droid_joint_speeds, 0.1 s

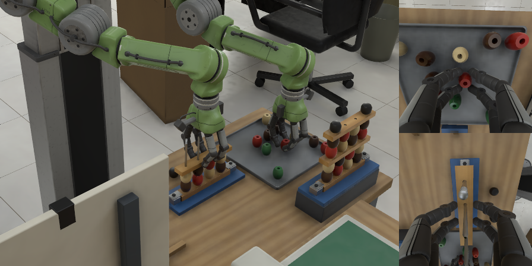R joints -27 -9 63 38 144 111 -10, 471 3 105, 0 0 -100, -100 -1 0, 27, tips 18 -21 146, 18 21 146, -18 21 146, -18 -21 146. L joints 12 2 27 59 34 -107 -158, 497 289 29, 0 0 -100, 100 1 0, 10, tips 19 13 146, 18 -13 147, -18 -13 146, -18 13 147. Torso joints 836. Base. Camera 1361 -853 1019, -60 57 -57, 67 74 3

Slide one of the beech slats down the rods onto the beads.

[-0.02, -0.10, 0.26, 0.04, -0.15, 0.28, -0.12, 0.71, 0.000, -0.045, -0.002, 0.000, 0.042, -0.002, 0.000, 0.043, -0.002, 0.000, -0.042, -0.002, 0.00, 0.01, 0.00, -0.01, 0.00, 0.01, -0.01, 0.96, 0.000, 0.017, 0.000, 0.000, -0.005, -0.009, 0.000, -0.009, -0.010, 0.000, 0.015, -0.009, 0.000, 0.000, 0.000, 0.00]
